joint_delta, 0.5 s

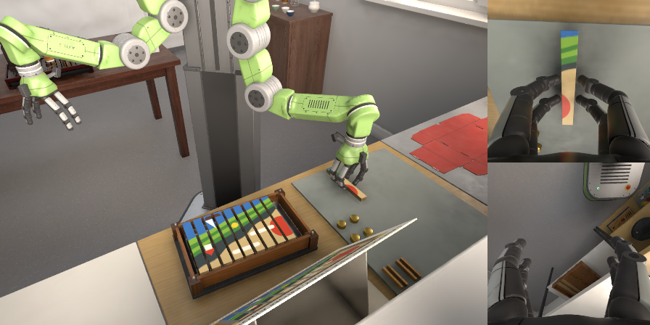R joints 35 -41 89 69 108 162 -17, 348 -386 235, 0 0 -100, 0 100 0, 126, tips 18 -74 147, 18 74 147, -18 74 147, -18 -74 147. L joints 74 -14 19 94 137 124 16, 169 503 27, 0 0 -100, -68 73 0, 24, tips 19 20 147, 18 -20 147, -18 -20 146, -18 20 147. Torso joints 743. Base. Camera 1009 426 721, -75 -24 -61, -28 96 -3

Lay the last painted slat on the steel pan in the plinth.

L500500499500502497502492t500496500i500504500m500504500r500496500 B500500500
